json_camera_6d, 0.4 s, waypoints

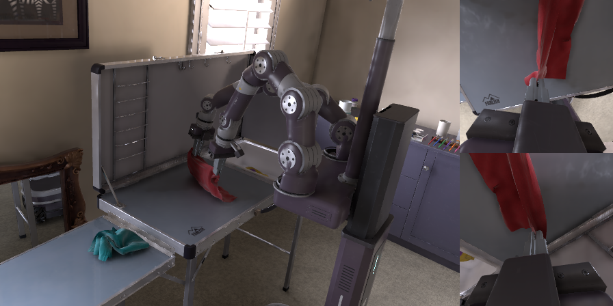R -140 -3 1707, -27 87 41, -85 -1 -53, 2. L -47 69 1552, -22 85 49, 86 -7 51, 2. Base. Camera 1580, 11 -92 -37
{"right": {"position": [-0.140, -0.003, 1.707], "rotation": [0.459, 0.486, -0.743, -0.847, -0.014, -0.532], "gripper": 0.002}, "left": {"position": [-0.047, 0.069, 1.552], "rotation": [-0.465, -0.529, 0.710, 0.858, -0.074, 0.508], "gripper": 0.002}, "base": [0.000, 0.000, 0.000]}

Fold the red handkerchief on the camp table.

{"right": {"position": [-0.163, 0.020, 1.704], "rotation": [0.462, 0.487, -0.741, -0.840, -0.028, -0.543], "gripper": 0.002}, "left": {"position": [-0.070, 0.091, 1.549], "rotation": [-0.466, -0.536, 0.704, 0.853, -0.062, 0.518], "gripper": 0.004}, "base": [0.000, 0.000, 0.000]}
